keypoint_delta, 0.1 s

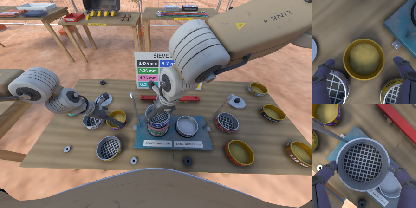R 12 383 233, -17 96 21, 78 0 63, 100, tips 0 -60 146, 0 56 147. L -221 471 272, 27 91 30, 75 0 -66, 120, tips 0 68 146, 0 -68 147. Base. Camera 544, 0 80 60, 100 0 0

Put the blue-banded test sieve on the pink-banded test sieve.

R503501500511499509489499491t500521501i500469499 L502500500t500500500i500499500 B500500500
